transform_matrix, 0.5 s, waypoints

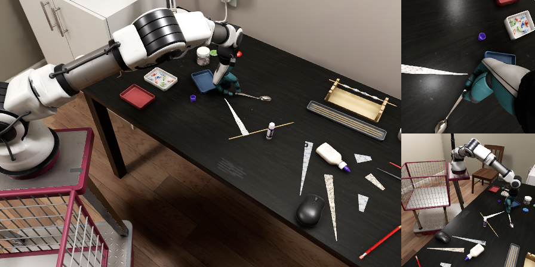R 588 -738 24, -13 -59 -80, 16 78 -60, 7, tips 15 31 124, 15 63 125, 6 44 75, -10 40 66. Camera -313 -539 882, 64 -5 -77, -8 -100 0
matrix: -0.978 0.165 -0.127 0.588 0.208 0.781 -0.589 -0.738 0.002 -0.602 -0.798 0.024; gripper: 0.007; thumb: 0.015 0.031 0.124; index: 0.015 0.063 0.125; middle: 0.006 0.044 0.075; ring: -0.010 0.040 0.066

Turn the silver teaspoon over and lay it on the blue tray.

matrix: -0.978 0.165 -0.127 0.588 0.208 0.781 -0.589 -0.740 0.003 -0.602 -0.798 0.025; gripper: 0.008
